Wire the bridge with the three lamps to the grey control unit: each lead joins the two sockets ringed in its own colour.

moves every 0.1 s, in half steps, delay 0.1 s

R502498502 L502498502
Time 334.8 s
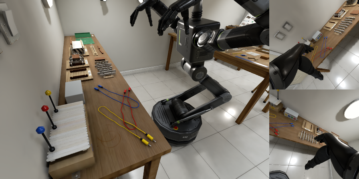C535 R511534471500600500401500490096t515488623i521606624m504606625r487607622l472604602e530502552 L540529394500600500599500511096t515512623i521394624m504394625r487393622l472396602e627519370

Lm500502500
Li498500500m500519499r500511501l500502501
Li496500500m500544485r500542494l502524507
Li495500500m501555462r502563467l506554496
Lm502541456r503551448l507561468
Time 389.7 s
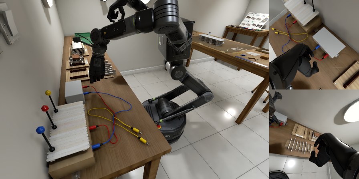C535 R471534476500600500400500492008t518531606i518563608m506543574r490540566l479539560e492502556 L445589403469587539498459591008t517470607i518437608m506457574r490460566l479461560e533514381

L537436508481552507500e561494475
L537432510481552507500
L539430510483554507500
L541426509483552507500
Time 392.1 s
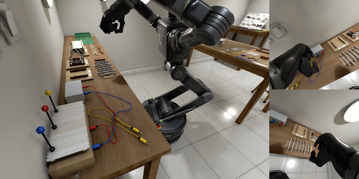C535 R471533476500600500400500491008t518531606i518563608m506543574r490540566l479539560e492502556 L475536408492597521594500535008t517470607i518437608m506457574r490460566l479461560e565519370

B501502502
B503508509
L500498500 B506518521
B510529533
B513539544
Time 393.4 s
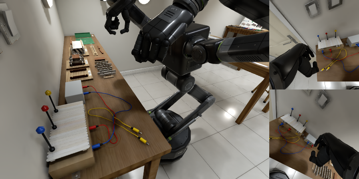C535 R486534385500600501411500454008t518531606i518563608m506543574r490540566l479539560e474502463 L515536323484597517573500568008t517470607i518437608m506457574r490460566l479461560e616519322

B512535540
B508525528
B505514516
hold
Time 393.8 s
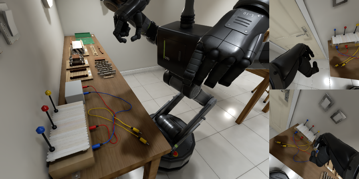C535 R496533362500600501417500444008t518531606i518563608m506543574r490540566l479539560e475502443 L532536303483597515565500576008t517470607i518437608m506457574r490460566l479461560e630519315

hold
hold
hold
hold
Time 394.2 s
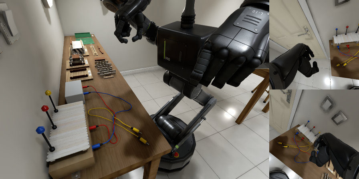C535 R496533363500600500417500444008t518531606i518563608m506543574r490540566l479539560e475502442 L532535305483597514565500576008t517470607i518437608m506457574r490460566l479461560e629519315

hold
hold
L499496506
hold
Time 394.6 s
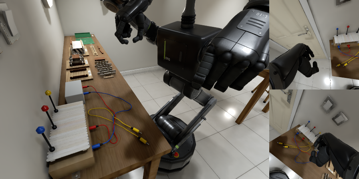C535 R496533362500600500417500444008t518531606i518563608m506543574r490540566l479539560e475502442 L532536303483597515565500576008t517470607i518437608m506457574r490460566l479461560e630519315

hold
R504530485498494498500e502498498
R505564466497490495500e498510489
R507588455495486495500
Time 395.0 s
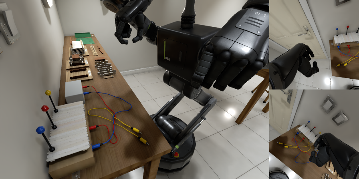C535 R496535361501600500418500443008t518531606i518563608m506543574r490540566l479539560e475502442 L532536304483597515565500576008t517470607i518437608m506457574r490460566l479461560e630519315

R506598452493484493500
R506606452491482493500
R505606454491480493500
R509610457491478493500e474580472
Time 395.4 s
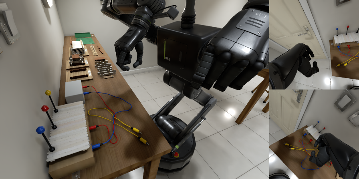C535 R498558349506600496426501433008t518531606i518563608m506543574r490540566l479539560e470515436 L532536303483597515565500576008t517470607i518437608m506457574r490460566l479461560e630519315

R509610459491478493500e475586476
R506610464491478491500e476590482
R503612470491478491500e479584491
R502612476489476490500e480584499
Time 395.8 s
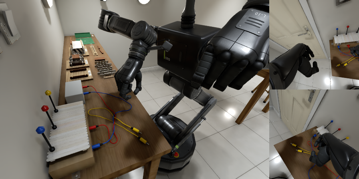C535 R499578341512599492436502423008t518531606i518563608m506543575r490540566l479539560e466528432 L532536303483597515565500576008t517470607i518437608m506457574r490460566l479461560e630519315

R501606482489478492500
R499592492493484495500
R498568498
R500536500
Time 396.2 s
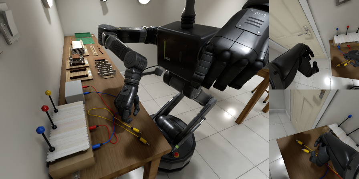C535 R500602337519598489449500414008t518531606i518563608m506543575r490540566l479539560e463546432 L532536304483597515565500576008t517470607i518437608m506457574r490460566l479461560e630519315

hold
R500498502498500500500
hold
hold
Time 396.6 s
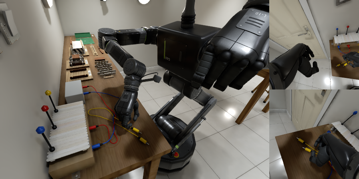C535 R500605337519597488449500414008t518531606i518563608m506543575r490540566l479539560e463547432 L532536303483597515565500576008t517470607i518437608m506457574r490460566l479461560e630519315

R520496475500506500500
R541498448500512500500
R552514437500516500500e556536426
R541530448500520500500e552566441
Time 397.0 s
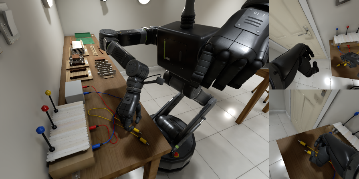C535 R504606329519597487444500417008t518531606i518563608m506543575r490540566l479539560e470550423 L532536304483597515565500576008t517470607i518437608m506457574r490460566l479461560e630519315

R523538471e534570467
R507532491498506500500e516550488
R499526504e506534499
R499518504e506526501
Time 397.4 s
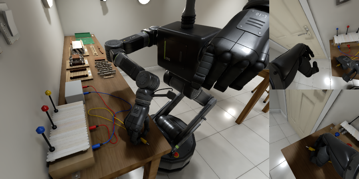C535 R509613324518597486438500421008t518531606i518563608m506543575r490540566l479539560e474561419 L532536303483597515565500576008t517470607i518437608m506457574r490460566l479461560e630519315

R500510502e504516499
R500502502
hold
Rt500503500i500497500
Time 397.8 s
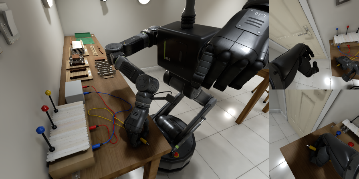C535 R509615324518597486438500421008t518531606i518563608m506543575r490540566l479539560e474563419 L532536303483597515565500576008t517470607i518437608m506457574r490460566l479461560e630519315

Rt500505500i500495500
hold
Ri501495500
Rt500499500
